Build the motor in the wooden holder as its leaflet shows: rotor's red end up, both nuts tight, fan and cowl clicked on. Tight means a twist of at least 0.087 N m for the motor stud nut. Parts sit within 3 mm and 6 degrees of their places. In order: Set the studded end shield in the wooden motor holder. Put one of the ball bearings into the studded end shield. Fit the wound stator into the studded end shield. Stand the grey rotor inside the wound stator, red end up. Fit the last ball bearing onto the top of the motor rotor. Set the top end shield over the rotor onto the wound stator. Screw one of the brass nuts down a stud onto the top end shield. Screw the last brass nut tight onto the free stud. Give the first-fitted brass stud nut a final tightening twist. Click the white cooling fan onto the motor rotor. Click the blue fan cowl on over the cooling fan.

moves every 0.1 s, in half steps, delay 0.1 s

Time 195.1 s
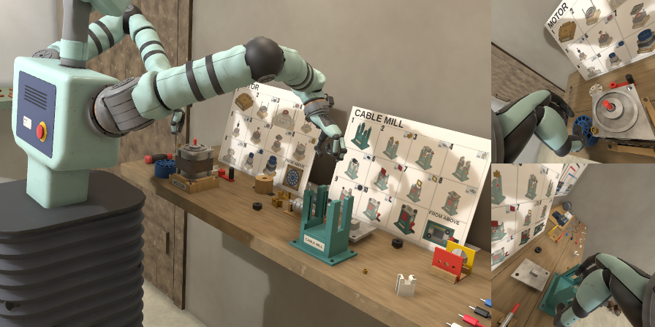C519 R558604576501600501558500418033t513507595i513567592m505537563e509538531 L453614655500600500483500401009t515476591i514445592m505464562e409533681

R437480427499414503500t501510498i500495500 L452478592502490499500
R436494425499414503500t501509499 L450486593503490501500
R438504424501414502500t500503499i501496498m500500499 L450488593501488502500
R438518424500414500500t499496500i500498500m500500499e387600376 L450492593500488500500
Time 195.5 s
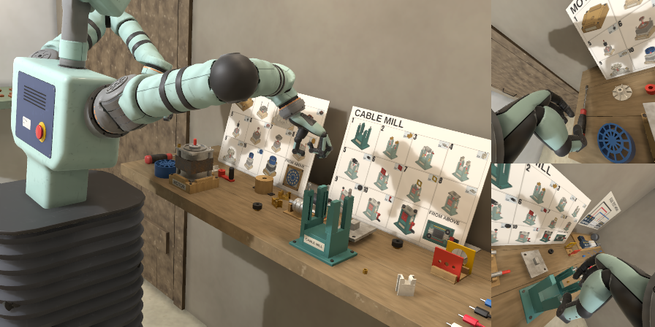C519 R544600560500600500596500471017t514519590i514559591m505537563e495546496 L443609675500600500491500400009t515476591i514445592m505464562e390530691

R441534427498418501500t500500501m501500500e377578404 L450494593502490499500
R447550436498428501500t501503500i500500501m500500501e383546434 L449498595503490501500
R456566447501438502500t501504500e399510456 L448500598503488501500
R467580458501454502500t500502499i500497499e432482479 L450502597503488501500
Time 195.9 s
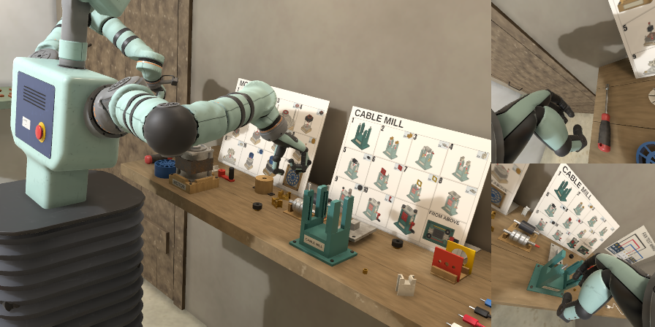C519 R531608545500600500595500531015t514519591i514557591m506536562e469564474 L433608695500600499499499400009t515476591i514445592m505464562e371532697

R478586468500468500500t501509497i502490496m500500498e469468494 L451504595503490501500
R486584478500480500500t500501500i500499500m500500499e502466506 L453508594502490499500
R490574487499488503500i499503502e524470511 L454512591502490499500
R493554494i499506502m500500501e529484512 L455518584503490501500
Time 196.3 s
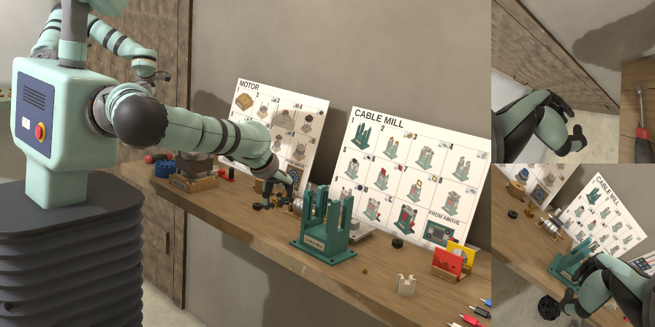C519 R526626538501600500583499556006t515526589i516551589m505536561e460558472 L423610716500600499507499400009t515476591i514445592m505464562e356536699

R497530497500498500500e518494507 L460522571501492502500
R497512497i500501500e508498503 L474522546502494499500
Re503500501 L486520523502496499500
L494510507
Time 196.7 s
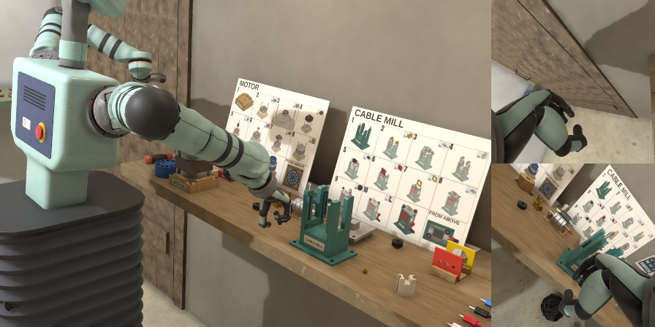C519 R525635537500600500581500558011t514523590i514556591m505536562e464556474 L415615731500600499513500401009t515476591i514445592m505464562e350540700

hold
hold
hold
L498498501
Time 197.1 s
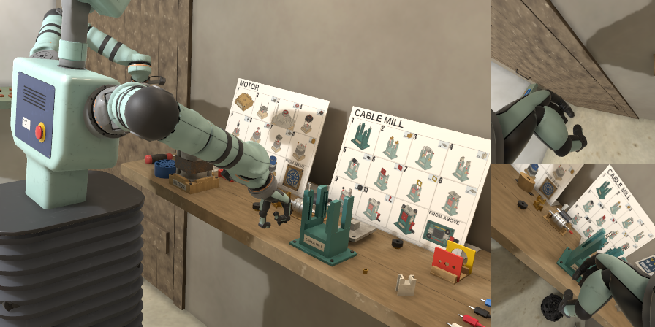C519 R525635537500600500581500558012t514522590i514557592m505536562e464556474 L415616732500600500514500401009t515476591i514445592m505464562e350541700

hold
B500497500
B500486500
B500472500
B500459500
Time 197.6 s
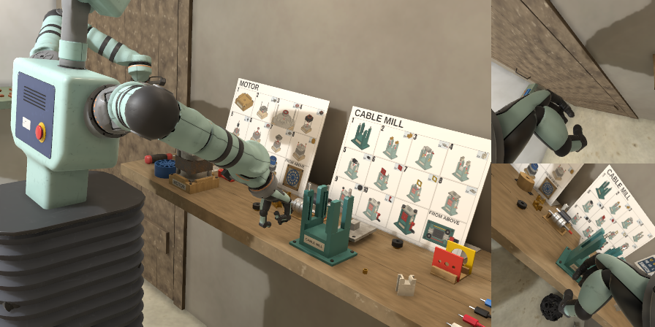C519 R526634536500600499581500558012t514522590i514557592m505536562e466556472 L415617732500600499514499401009t515476591i514445592m505464562e352541698

R510506487 B500449500
B501443500
B501442500
B500446500
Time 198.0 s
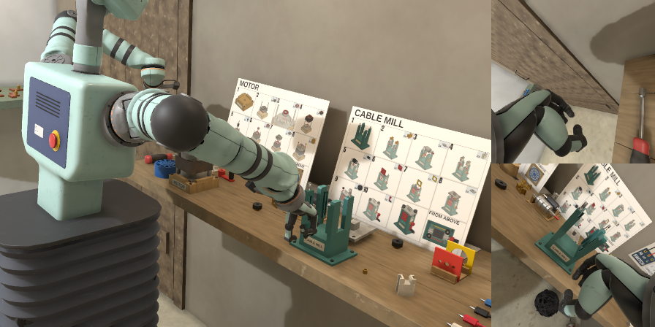C519 R541635519499600500581500558012t514522590i514557592m505536562e480556456 L431616714500600500514500401009t515476591i514445592m505464562e366541683

B500454500
B500466500
B500480500
hold
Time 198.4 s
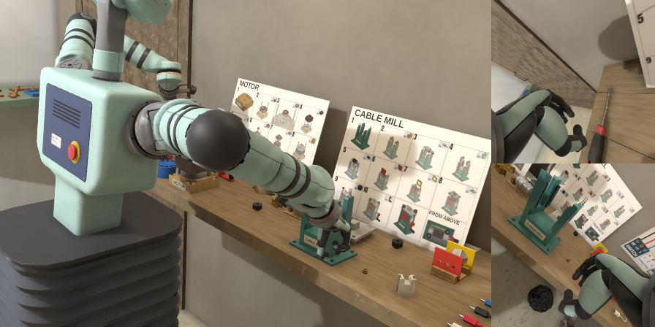C519 R555636504499600500581500558012t514522590i514557592m505536562e494556441 L445616699499600500514500401009t515476591i514445592m505464562e379541668

hold
hold
R499498498
hold
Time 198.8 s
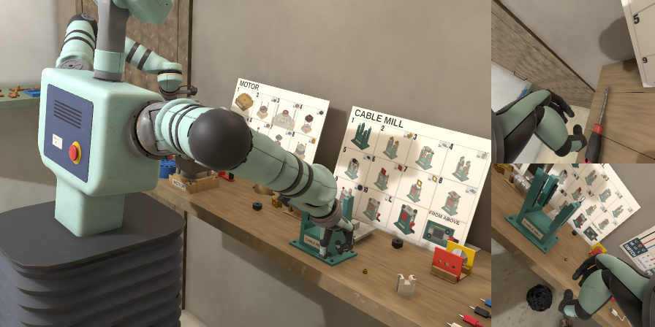C519 R555635504500600500581500558012t514522590i514557592m505536562e495556440 L444617699500600500514500401009t515476591i514445592m505464562e380541666

hold
hold
hold
hold
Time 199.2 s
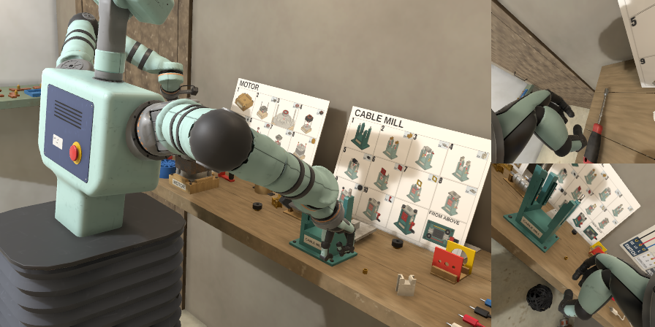C519 R556635503499600500581500558012t514522590i514557592m505536562e495556440 L445616698500600500514500401009t515476591i514445592m505464562e381541666

R506498508
R518504516e537494515
R533512532e564488529
R548518547e587486548
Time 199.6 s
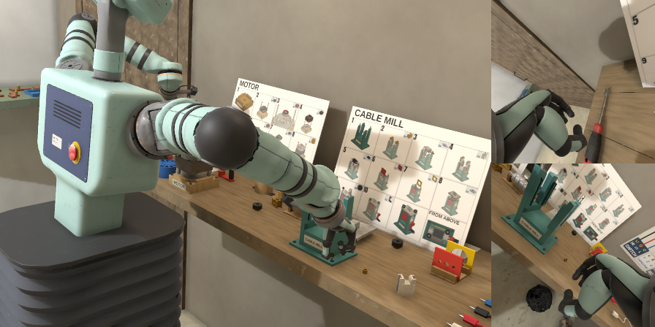C519 R557636505499600500581500558012t514522590i514557592m505536562e499556441 L445616698500600500514500401009t515476591i514445592m505464562e381541666

R559526558e602484566
R563530562e602492576
R558532560e588502574
R547532550
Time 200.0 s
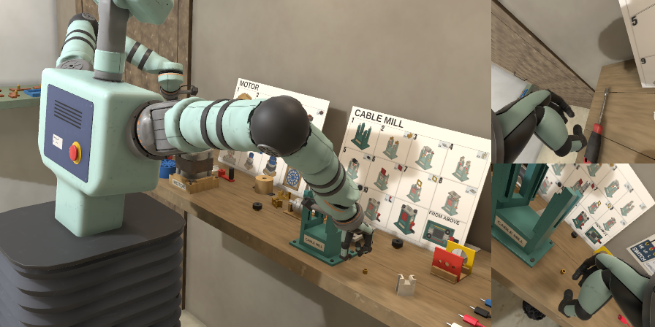C519 R570642517499600500581501558012t514522590i514557592m505536562e519553454 L445616698500600500514500401009t515476591i514445592m505464562e381541666

R528528531501500497500
R515518515
R506508504
hold
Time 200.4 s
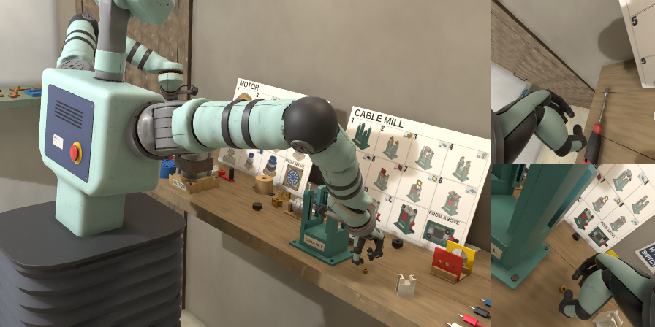C519 R578649525499600500581500558012t514522590i514557592m505536562e530555465 L445616698500600500514500401009t515476591i514445592m505464562e380541666

hold
hold
hold
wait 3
R498502496
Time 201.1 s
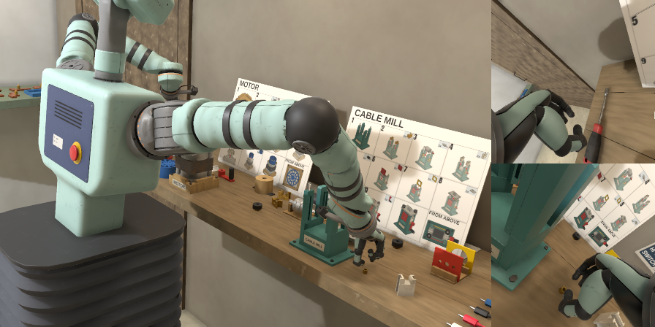C519 R578649525500600500581500558012t514522590i514557592m505536562e531555465 L445616698500600500514500401009t515476591i514445592m505464562e380541666

R498508496
R499508498
R498506501499500498500
R497510499
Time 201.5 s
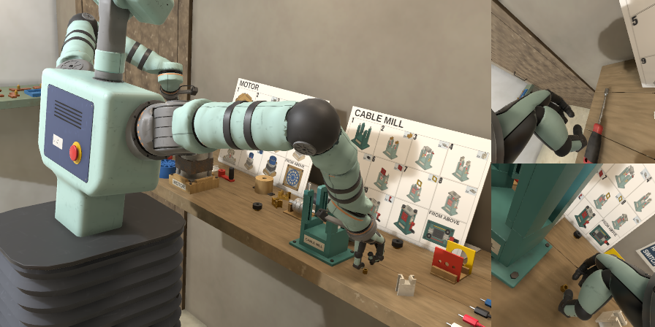C519 R578651524500600500581500558012t514522590i514557592m505536562e531556466 L445616698500600500514500401009t515476591i514445592m505464562e380541666

R497514499
R497512499
R497506499
R499502498
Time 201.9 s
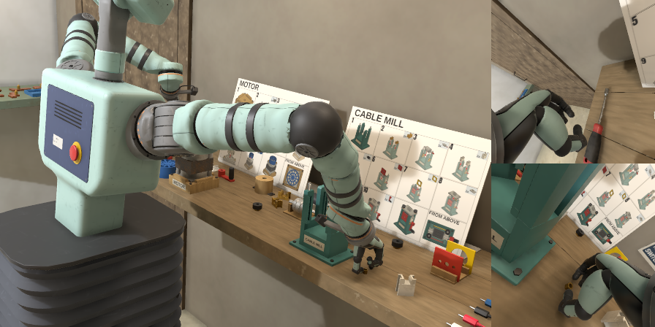C519 R578654525500600500581500558012t514522590i514557592m505536562e533557467 L445616698500600500514500401009t515476591i514445592m505464562e380541666

hold
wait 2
Rt500505500i500495500
hold
Ri501495500
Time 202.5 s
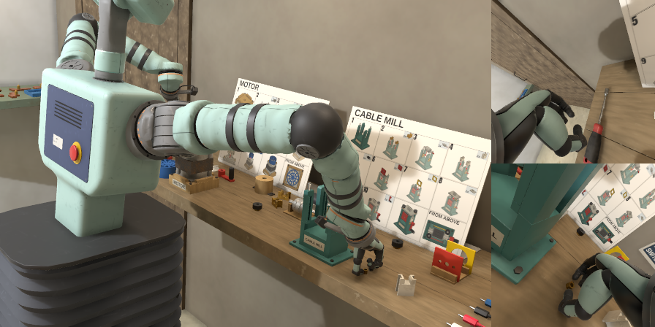C519 R578655524500600500581500558011t514523590i514556592m505536562e533558467 L445616698500600500514500401009t515476591i514445592m505464562e380541666

Ri501495500
Ri501495500
Rt500501500i500495500
Rt500502500i500495500
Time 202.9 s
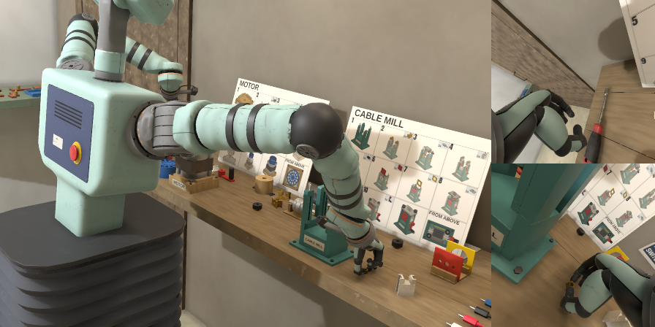C519 R578655524500600500581500558003t514527590i516549592m505536562e533558467 L445616698500600500514500401009t515476591i514445592m505464562e380541666

Rt501499500i500499499
Rt501501499i501497498m500500499
Rt501503498i501496497m500500497
hold
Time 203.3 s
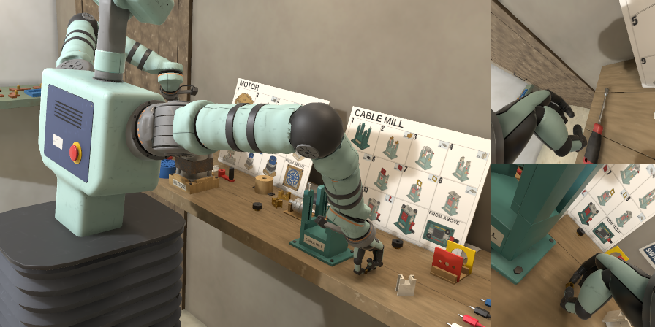C519 R578655524501600500581500558003t515527591i516547592m505536562e533558467 L445616698500600500514500401009t515476591i514445592m505464562e380541666

Rt500505498i500496498m500500497
R497490499m500500497
R497480499
R491468495m500500497
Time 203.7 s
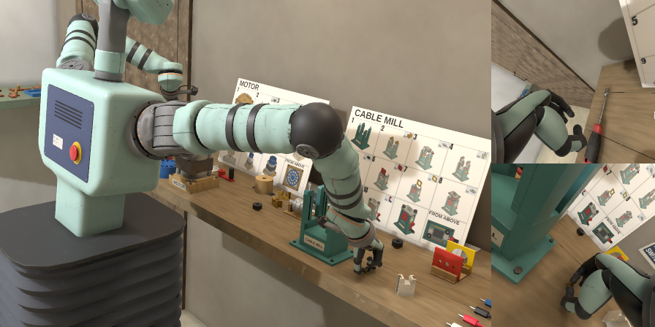C519 R578654524501600500581500558001t515528590i516546591m505537558e532557467 L445616698500600500514500401009t515476591i514445592m505464562e380541666

R480454484
R467444468
R453438455i501495498m500500498
R446440449
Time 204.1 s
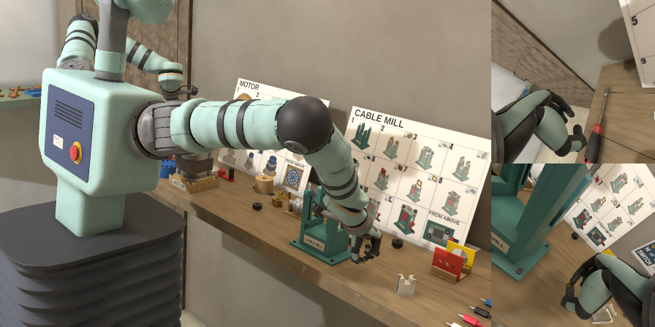C519 R575645521501600500582500558001t514528590i516546591m505537556e525554459 L445617698500600500514500401009t515476591i514445592m505464562e380541666

R446448449e424480448
R457466460m500501498
R471486473
R484498487
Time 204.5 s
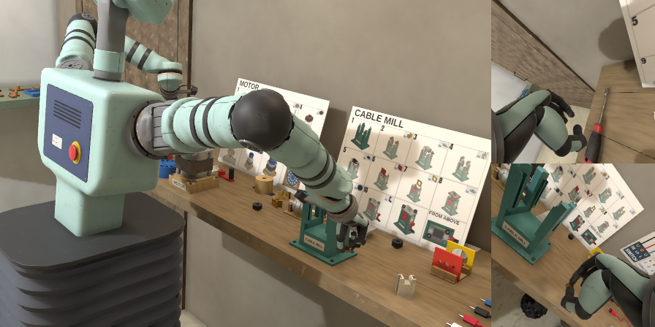C519 R564635511501600500581499558001t514528590i516546592m505537554e509550448 L445616698500600500514500401009t515476591i514445592m505464562e380541666

hold
hold
hold
hold
